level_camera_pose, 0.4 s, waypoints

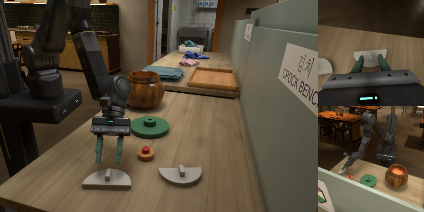R -132 372 484, -1 73 -68, -100 -1 0, 44. Camera 435, 1 39 92, 100 -4 0
R467593371499573432400499500044

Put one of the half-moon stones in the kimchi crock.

R468600366500574432400500500044
